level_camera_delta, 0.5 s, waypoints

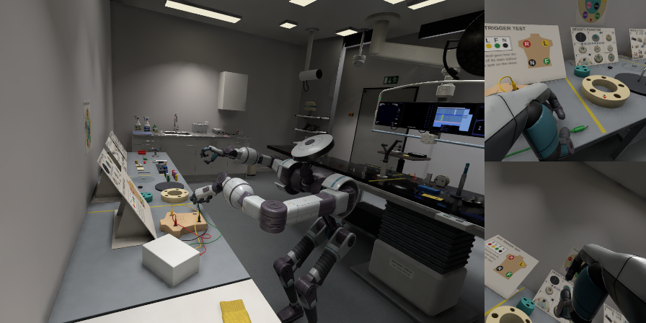R -258 404 1729, -69 60 -40, -51 -80 -31, 9, tips 24 37 133, 26 80 135, 9 55 93. L -214 617 1439, -18 86 48, 93 -1 36, 9, tips 24 -37 133, 26 -79 135, 8 -54 93. Base. Camera 663, 2 22 97, 100 -9 0

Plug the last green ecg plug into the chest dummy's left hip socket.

R500500500500500500501t500500500i500500500m500500500 L483542532500499500500 B500500500
